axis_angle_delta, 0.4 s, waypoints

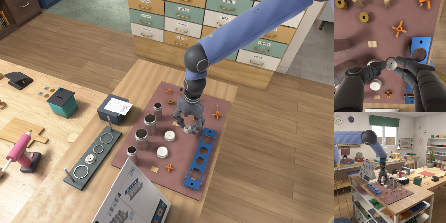R 677 -298 90, 1 1 -100, -96 -27 -1, 20, tips 0 -21 176, 15 22 178, -15 22 177. Base. Camera 366 212 909, 41 -49 -77, -75 -66 2

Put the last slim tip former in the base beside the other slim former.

position: 5.5 7.2 6.7; rotation: -0.48 0.87 0.01 0.4; gripper: 0.6; thumb: 0.0 0.7 -0.3; index: 0.0 -0.8 -0.2; middle: 0.0 -0.6 -0.2
base: 0.0 0.0 0.0
